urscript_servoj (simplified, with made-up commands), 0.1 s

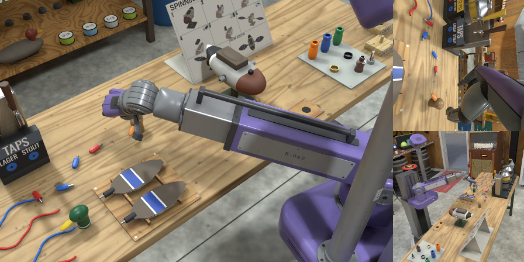R joints -51 101 92 -31 -64 -9, 550 455 194, 44 -40 -80, 62 78 -5, 32, tips 15 13 122, 15 83 123, 6 36 87, -8 31 78, -18 32 70. Torso joints 585. Base. Camera -360 667 1043, 64 -30 -71, -44 -90 -1
servoj([-0.8932, 1.7560, 0.092, -0.5472, -1.1143, -0.1612])
rq_move(169)
set_thumb([0.015, 0.013, 0.122])
set_index([0.015, 0.083, 0.123])
set_middle([0.006, 0.036, 0.087])
set_ring([-0.008, 0.031, 0.078])
set_little([-0.018, 0.032, 0.070])
set_torso([0.585])
set_base([0.000, 0.000, 0.0000])

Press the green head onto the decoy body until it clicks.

servoj([-0.9914, 1.7312, 0.121, -0.6471, -1.2078, 0.0507])
rq_move(168)
set_thumb([0.015, 0.012, 0.122])
set_ring([-0.009, 0.031, 0.077])
